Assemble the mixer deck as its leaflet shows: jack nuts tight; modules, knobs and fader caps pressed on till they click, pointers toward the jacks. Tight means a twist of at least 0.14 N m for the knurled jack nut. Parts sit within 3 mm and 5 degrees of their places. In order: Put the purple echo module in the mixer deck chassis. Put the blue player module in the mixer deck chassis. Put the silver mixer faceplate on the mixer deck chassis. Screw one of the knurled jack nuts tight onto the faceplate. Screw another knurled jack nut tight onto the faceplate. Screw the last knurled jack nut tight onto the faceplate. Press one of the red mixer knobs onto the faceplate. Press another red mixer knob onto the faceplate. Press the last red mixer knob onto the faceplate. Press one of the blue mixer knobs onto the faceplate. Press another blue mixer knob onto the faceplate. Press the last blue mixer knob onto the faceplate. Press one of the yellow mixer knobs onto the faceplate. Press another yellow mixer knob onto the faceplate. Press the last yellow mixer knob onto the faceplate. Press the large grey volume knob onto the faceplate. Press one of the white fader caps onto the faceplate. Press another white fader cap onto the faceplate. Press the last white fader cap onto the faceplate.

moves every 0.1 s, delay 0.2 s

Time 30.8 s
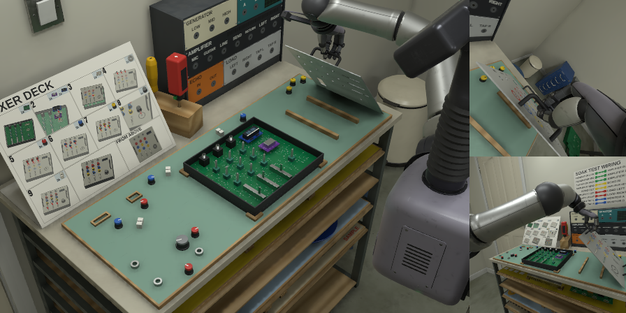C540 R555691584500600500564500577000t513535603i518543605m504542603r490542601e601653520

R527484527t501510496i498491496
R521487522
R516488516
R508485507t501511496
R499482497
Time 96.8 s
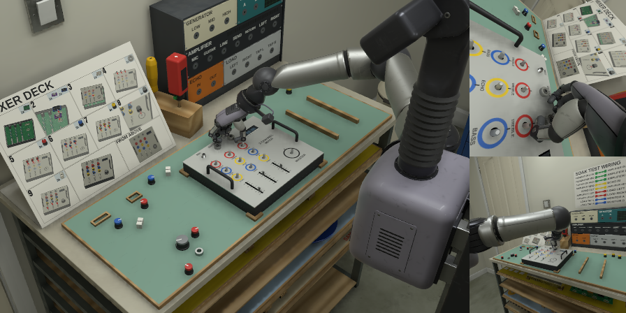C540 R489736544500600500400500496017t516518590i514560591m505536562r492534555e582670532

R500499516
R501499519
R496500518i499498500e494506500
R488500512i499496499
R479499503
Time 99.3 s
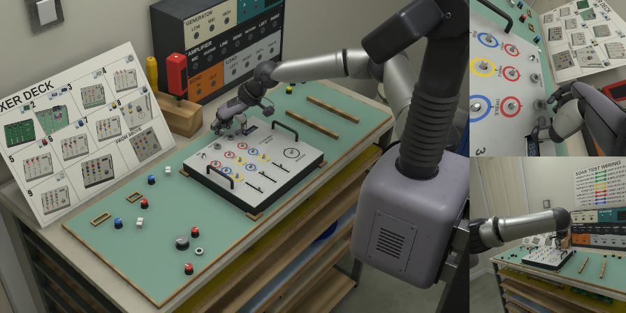C540 R488736551500600500400500496017t514519590i514559592m505536562r492534555e579671532

R498499479t504501500
R503499479
R509499484t506502499
R511500491t504503499
Rt500501500
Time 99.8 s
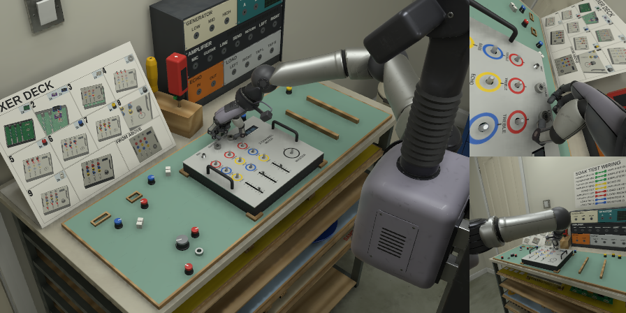C540 R488736546500600500400500496019t513517591i514560592m505536562r492534555e579670532

Rt499500500
hold
hold
R508499501
R515499505
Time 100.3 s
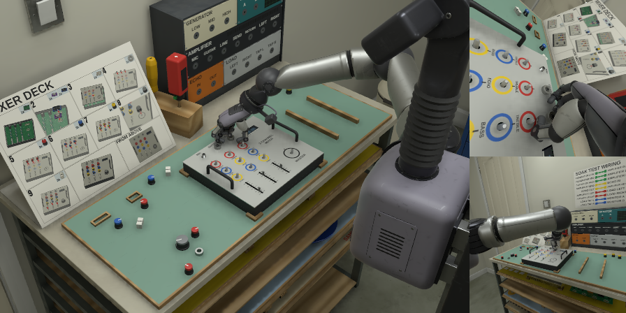C540 R490736543500600500400500496017t515519591i514560592m505536562r492534555e582670532

R512499510
R504499514
R500499516
R501499519
R497500517i499497499
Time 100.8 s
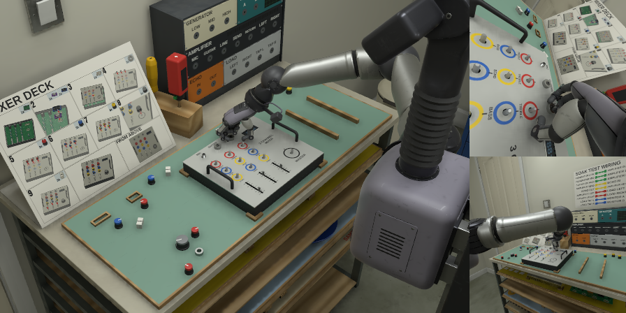C540 R493736545500600500400500496017t514519590i514561592m505536562r492534555e585670532

R488499512
R479499503i500496499
R476499495i500499500
R485499489
R495499485i500501500
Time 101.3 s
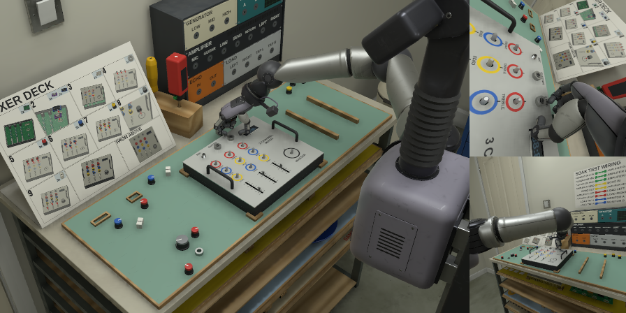C540 R490736552500600500400500496017t514519590i514560592m505536562r492534555e581671532

R499499481t500501500
R497499479
R502499480t504501499e508501501
R510498485e516502501
R519499494t503503498e523502501
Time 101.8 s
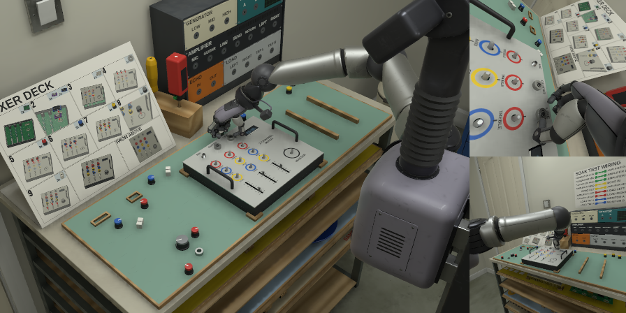C540 R488736547500600500400500496019t510517591i514560592m505536562r492534555e578669532

R524500502t501501500
R516499509t499500500
R505499513
R501499516
R501499519
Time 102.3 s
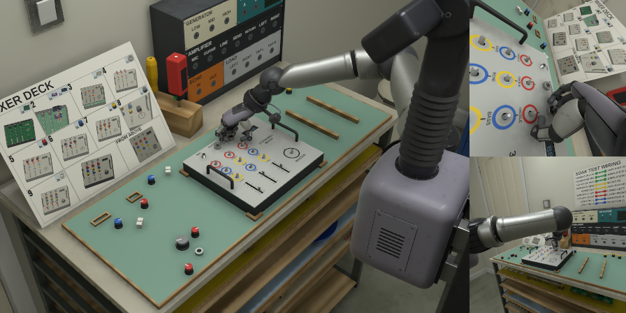C540 R493736545500600500400500496017t515519590i514560592m505536562r492534555e585670532

R496500518
R488500512i499497499
R479500503i500497499
R476499495i500499500
R485499489
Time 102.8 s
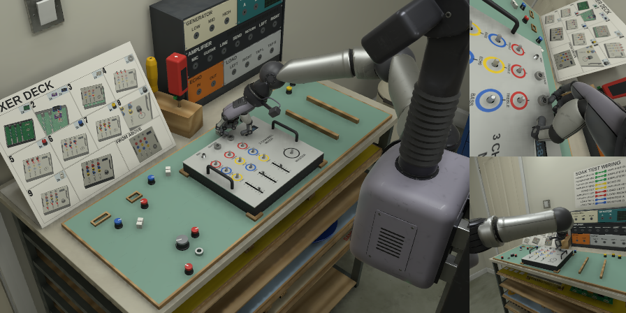C540 R492736551500600500400500496017t514519590i514561591m505536562r492534555e583671532

R496499485
R499499481
R498499479t503501500
R503499479t506500500
R512499481t510501500
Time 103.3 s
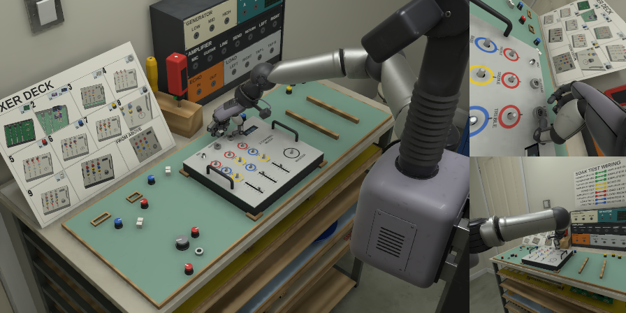C540 R487736549500600500400500496017t509518590i514560591m505536562r492534555e578670532

R519499488
R523499500t505501499
R516500510t499500500
R506500514
R500499516
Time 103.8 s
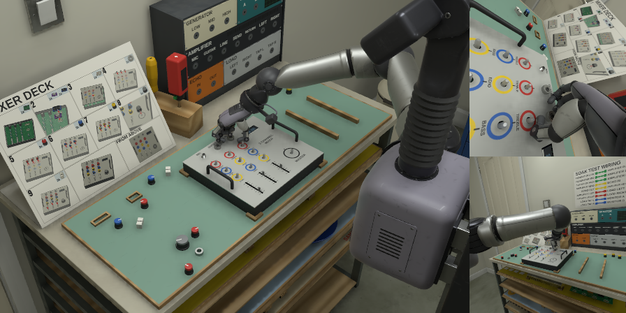C540 R492736544500600501400500496017t516519590i514560591m505536562r492534555e584669532

R501499520i499500500
R495499522
R487499522i498502500
R478500518i497501500e479504499
R475499512
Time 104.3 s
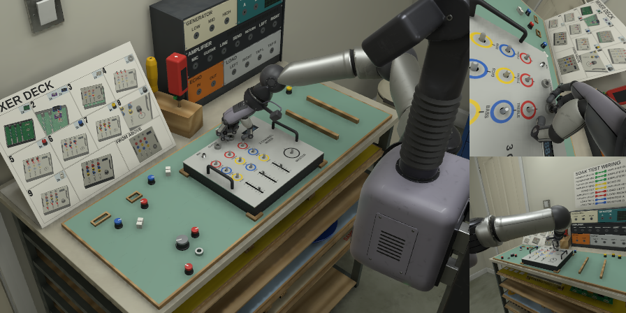C540 R493736546501600500400501494017t514519591i517560592m505536562r492534555e584670532

R484502492i498500500
R494497483i500499500
R499497479
R499498479500499500500
R503498487500492500500t507500500
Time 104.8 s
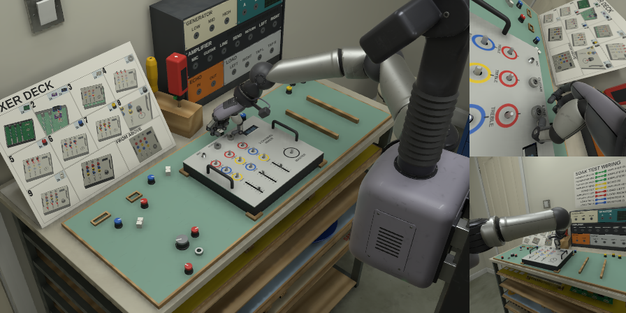C540 R487736551501600500400501496018t512518591i514561592m505536562r492534555e578670532

R510498496499484500500t510501499
R511498499499485500500
Rt512501499
Rt505501500
R501500501500499500500t499500500
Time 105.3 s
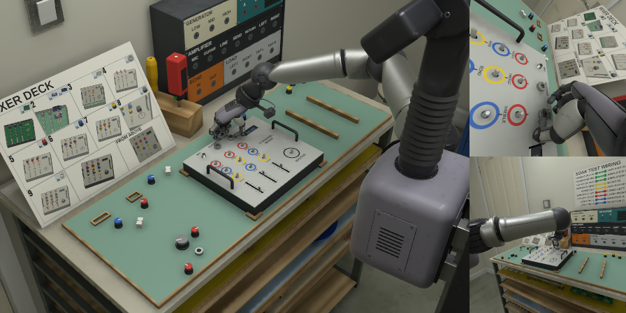C540 R489736547500600500401500484017t513518590i514560592m505536562r492534555e579671532

Rt496500500
hold
hold
R500500499500484500500
R500501499500470500500
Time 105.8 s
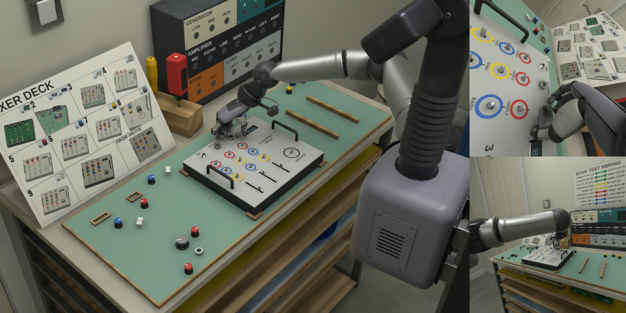C540 R490736548500600500402500481017t515519590i514560592m505536562r492534555e579671532

R499501498500470501500
R499500498500481501500
hold
hold
hold
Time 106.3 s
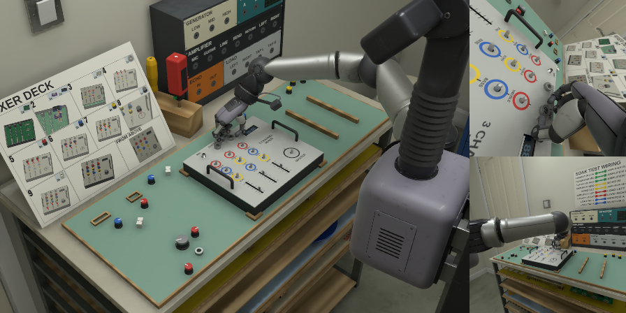C540 R490736548500600500410500456017t514519590i514560592m505536562r492534555e575674532

hold
Rt500505500i500495500
hold
Ri500495500
Ri500495500
Rt500497500i501495500
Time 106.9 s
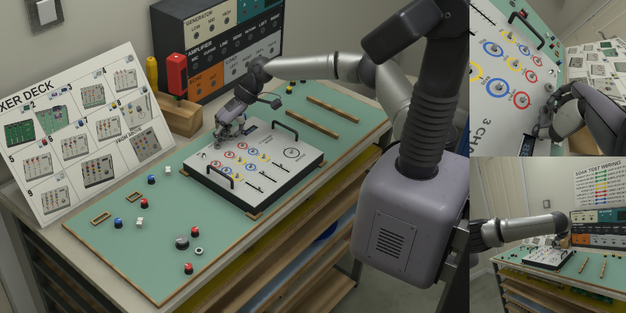C540 R490736548500600500412500453012t514522590i514556592m505536562r492534555e574674532

R500499499i501495500
Ri501495500
Rt501509497i501492495m500500499r500500499
Rt502519492i503485489m500500497r500500498
R501499500t503524488i505480484r500500497
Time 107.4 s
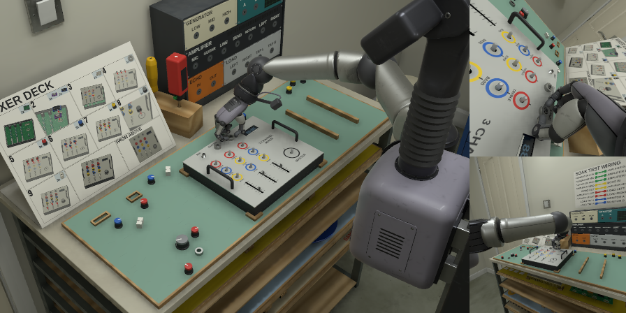C540 R489736548500600500412500453010t514520590i515550592m505536562r492534555e574674532

Rm500500497
Rt503524487i505477483m500500497r500500498
R500500499500506500500t503524486i505477482r500500498
R500500500500517500500m500500497r500500498
R500501500500528500500e517493502
